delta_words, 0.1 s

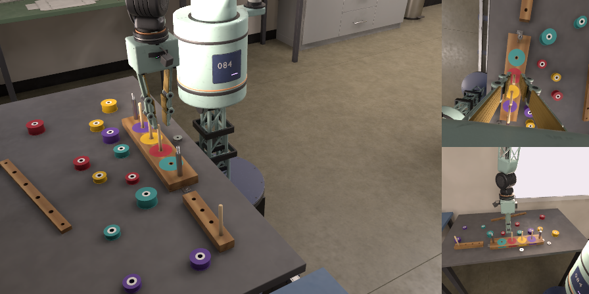R -184 619 1079, 0 100 0, -88 0 -48, 26. Base. Camera 1574, -1 56 83, 100 1 0

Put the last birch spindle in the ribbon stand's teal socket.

R right 23 up 7 near 44 tipaway 0 B500500500
